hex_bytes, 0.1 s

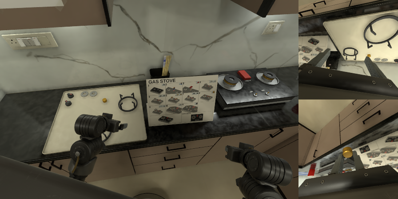R 354 581 214, 14 83 54, -97 0 24, 29. L -171 581 347, 14 83 54, -97 1 24, 107. Base. Camera 770, 0 76 65, 100 0 0

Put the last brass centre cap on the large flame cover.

7F980E80A800800800CB380080080080080080007D8008007B1
